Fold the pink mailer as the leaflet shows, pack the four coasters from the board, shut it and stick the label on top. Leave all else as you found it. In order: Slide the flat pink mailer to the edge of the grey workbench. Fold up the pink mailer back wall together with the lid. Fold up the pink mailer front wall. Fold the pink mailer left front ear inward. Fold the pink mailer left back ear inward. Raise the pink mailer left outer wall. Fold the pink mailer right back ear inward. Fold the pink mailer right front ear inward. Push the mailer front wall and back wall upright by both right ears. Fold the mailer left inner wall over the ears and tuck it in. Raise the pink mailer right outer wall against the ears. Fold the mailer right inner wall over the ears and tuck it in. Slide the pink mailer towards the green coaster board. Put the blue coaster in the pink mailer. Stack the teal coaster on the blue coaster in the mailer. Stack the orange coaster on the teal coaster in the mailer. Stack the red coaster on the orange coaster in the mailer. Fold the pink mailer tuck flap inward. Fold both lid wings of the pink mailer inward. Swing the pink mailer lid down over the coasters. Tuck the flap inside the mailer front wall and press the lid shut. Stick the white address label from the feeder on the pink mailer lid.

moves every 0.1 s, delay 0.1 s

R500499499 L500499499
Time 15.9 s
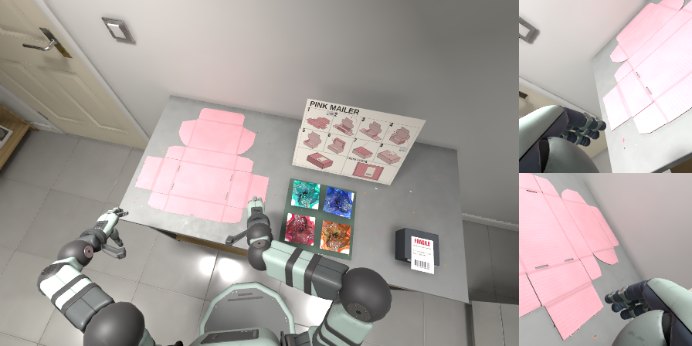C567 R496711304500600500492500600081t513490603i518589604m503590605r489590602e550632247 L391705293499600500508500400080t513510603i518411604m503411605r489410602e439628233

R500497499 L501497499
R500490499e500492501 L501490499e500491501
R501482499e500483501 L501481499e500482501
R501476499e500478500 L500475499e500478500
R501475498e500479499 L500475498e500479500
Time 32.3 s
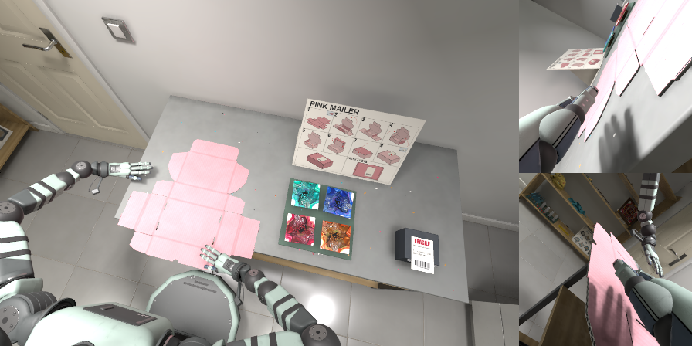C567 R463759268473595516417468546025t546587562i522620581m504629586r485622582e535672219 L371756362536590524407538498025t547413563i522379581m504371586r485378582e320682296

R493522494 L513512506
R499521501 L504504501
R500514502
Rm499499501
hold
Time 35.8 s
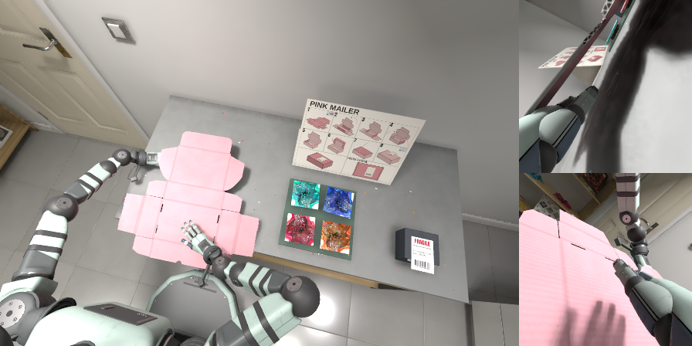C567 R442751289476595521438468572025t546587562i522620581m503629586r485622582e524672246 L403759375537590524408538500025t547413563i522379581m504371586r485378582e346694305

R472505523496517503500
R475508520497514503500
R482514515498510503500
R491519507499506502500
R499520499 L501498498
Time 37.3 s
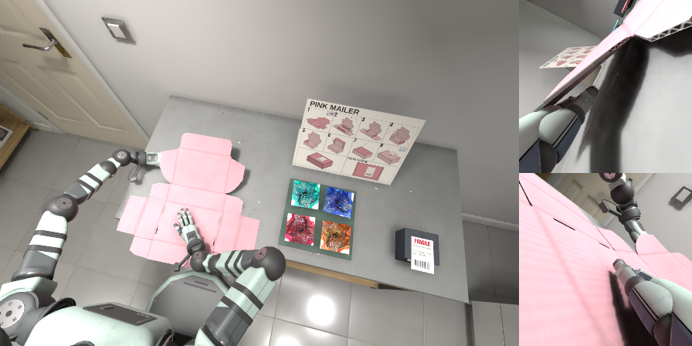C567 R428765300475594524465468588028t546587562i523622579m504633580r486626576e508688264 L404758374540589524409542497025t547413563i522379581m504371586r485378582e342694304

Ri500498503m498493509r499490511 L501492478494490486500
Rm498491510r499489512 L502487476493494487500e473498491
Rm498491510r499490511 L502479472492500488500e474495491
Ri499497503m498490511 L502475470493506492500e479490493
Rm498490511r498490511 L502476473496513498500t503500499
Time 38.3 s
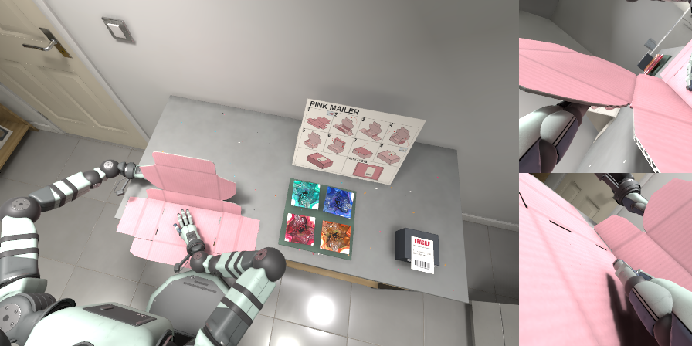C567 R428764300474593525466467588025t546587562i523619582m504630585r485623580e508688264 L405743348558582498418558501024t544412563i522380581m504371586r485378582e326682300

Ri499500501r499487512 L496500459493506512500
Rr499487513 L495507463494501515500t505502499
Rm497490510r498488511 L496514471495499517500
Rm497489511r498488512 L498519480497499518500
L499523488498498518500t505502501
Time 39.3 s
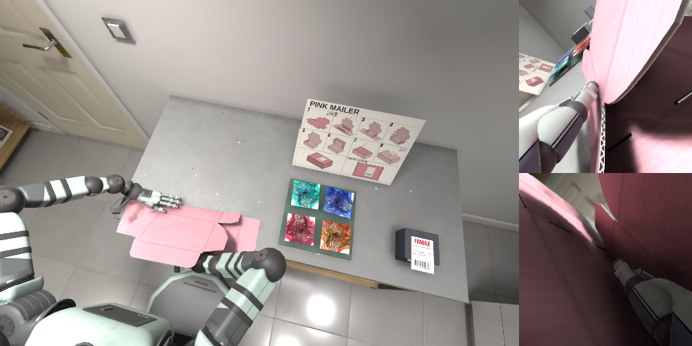C567 R428764300475593526465466588025t546587562i522620582m504629586r485622581e508688264 L400755324514597482401515501025t551413559i522380581m504371586r485378582e331663301

L501487506502501491500t499502505
L502478510502502486500
Rr498487512 L502474512502502483500t499501503
Rm497490509 L503477516503502483500t500501502
Rr498487512 L504482523505501483500
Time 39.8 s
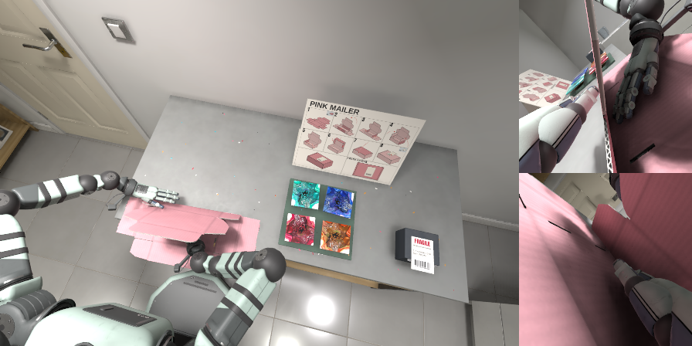C567 R428764300475593526465466588025t546587562i522620582m504629586r485622581e508688264 L401747327531593482405532503025t547414564i522379581m504371586r485378582e326666299

L505489528506500485500t500500501
Rr499486512 L505494529506499488500
L504497527505498491500t501500499
L503500523504497494500t502500498
L503502517503496496500t501499498
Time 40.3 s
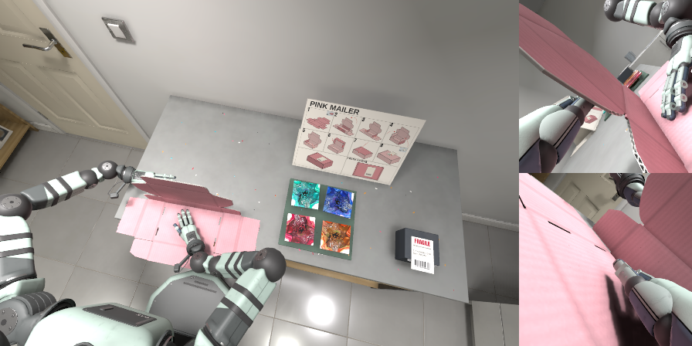C567 R428764300475593526465466588025t546587562i522620582m504628586r485622582e508688264 L404741341554584491416554507026t546414565i522379581m504371586r485378582e326677300

Rm497491509r499486513 L502502512502495497500
L501502510501495498500t500499499
L500502508500495499500
Rm497491509 L500502507500495500500t501500500
L500503506500495500500t499500500
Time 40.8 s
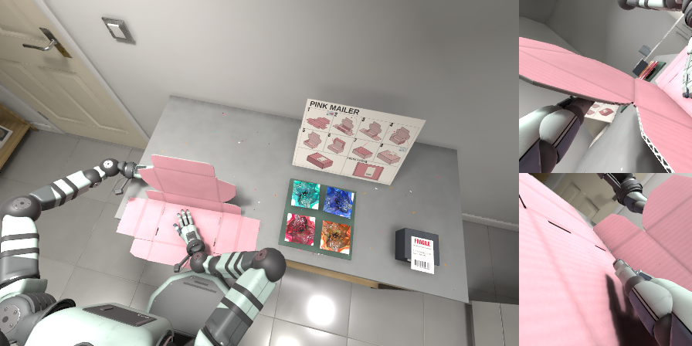C567 R428764300475593526465466588025t546587562i522620582m504629586r485622581e508688264 L405742349558581498419558501025t547413563i522380581m504371586r485378582e328683301

L500504506500495499500
L500504506501495499500t498499500
L489502506501496499500t500499500
Rm497491508 L471501508
R501507495494499498500 L457502509500498500500
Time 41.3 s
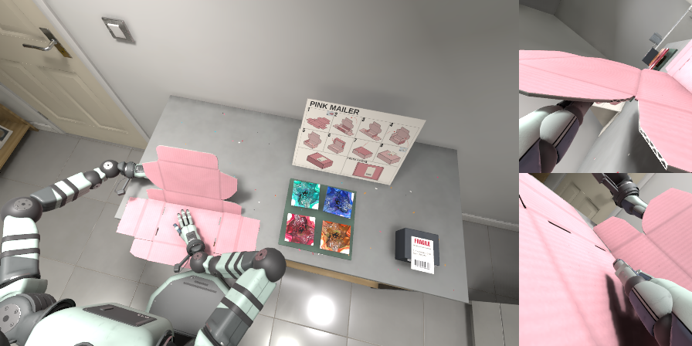C567 R428764300474593526465466588025t546587562i522620582m504629586r485622582e508688264 L402744353559580503420560495024t546412563i522380581m504371586r485378582e325685299

R499501495494497498500 L453502509500498500500
R498495494494496499500m497492508r499486512 L453501509500498500500
R497491494495496499500m499494506 L453501509500498500500
R497485494r501489509 L464500505
R499480495m501500500r502492507e503479500 L483500501
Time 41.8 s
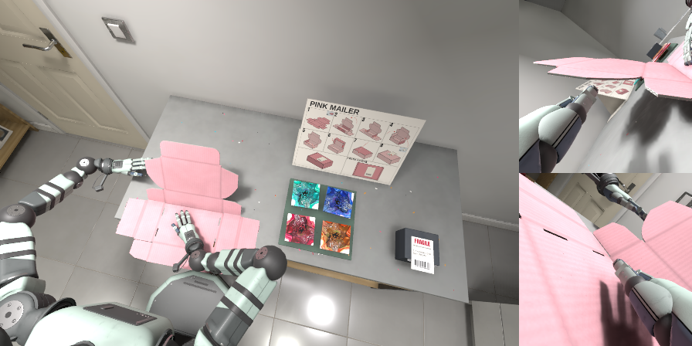C567 R427760300475594522462469587021t546587562i522620582m501622592r483615589e508683264 L378745358559580505420560492025t547413562i522379581m504371586r485378582e319689295

R501481498499499500500m502506494r502504497
Rm503507493r501511490
Rm502506494r501512489
hold
R500499499r500504496
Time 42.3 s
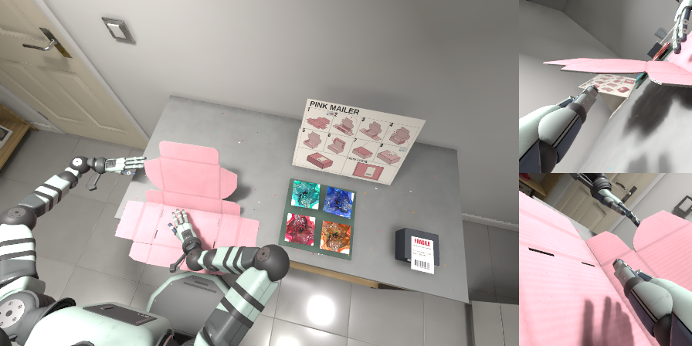C567 R427754299475595520460471587024t547587563i522620582m503628587r485618586e509676264 L374745359559580505420560492025t547413562i522380581m504371586r485378582e319691294

hold
hold
R501499498 L502498498
hold
R501499498
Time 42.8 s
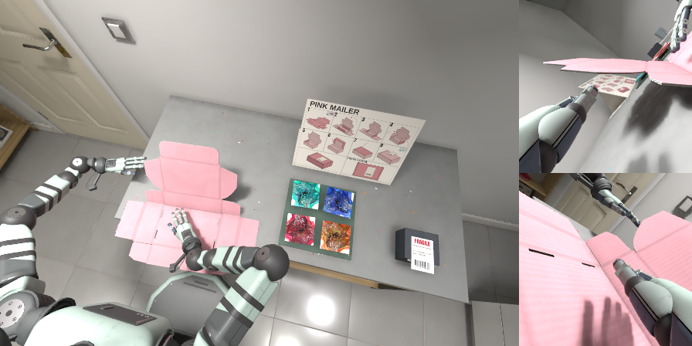C567 R426754299475595520460471587025t546587562i522620582m504629586r485622582e509676264 L374745359559580505420560492025t547413562i522380581m504371586r485378582e319691295

hold
L501499498
hold
R501497499 L501496498
R501491499e500491500 L501490498e498492499
R501483499e500484500 L501483498e498485499
R500478498e500478500 L501476498e500480500
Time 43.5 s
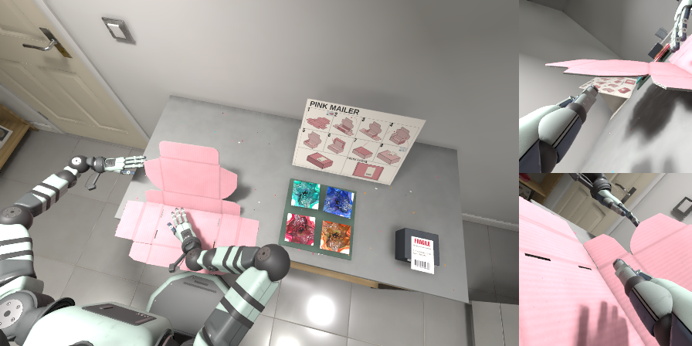C567 R427751299475595520460471587025t546587562i522620582m504629586r485622582e509674264 L374742359559580505420560492025t547413562i522380581m504371586r485378582e318689294

R500478498e500478500 L501477498e501481501
R500480499e500480500 L501479499e501483500
R501483499e500482500 L500482499e502485500
R501482499e500482500 L500481499e502484501
R501482499e500482500 L501481498e502484501
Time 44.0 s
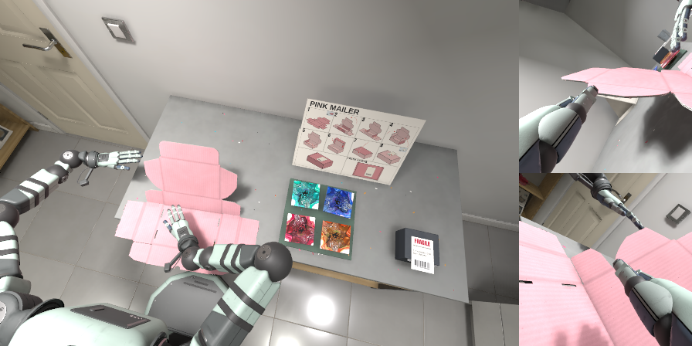C567 R427739298475595520460471587025t546587562i522620582m504629586r485622582e509661263 L374730359559580505420560492025t547413562i522380581m504371586r485378582e317676294

R501484499e500484500 L501483498e502486501
R501484498e500484500 L501484498e502486501
R500482499e500482500 L501481498e503484500
R500480499e500480500 L501479498e502482501
R501482498e500481500 L501481499e502484501
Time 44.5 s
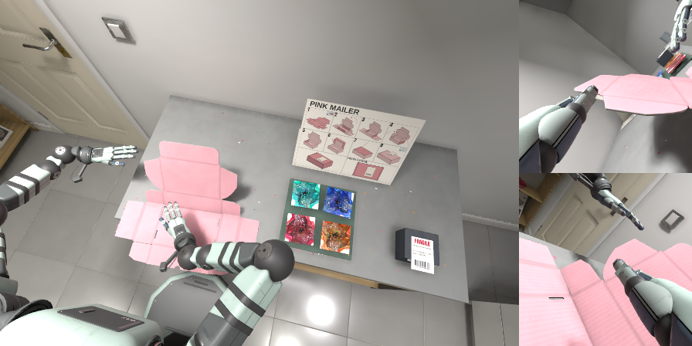C567 R427730298475595520460471587025t546587562i522620582m504629586r485622582e509653263 L374721359559580505420560492025t547413562i522380581m504371586r485378582e317668294

R501482498e500482500 L501481498e503484501
R500481499e500482500 L501480498e502483501
R500482499e500483500 L501482499e502485501
R501483499e500482500 L500482498e502485501
R501484499e500483500 L501483498e503486501
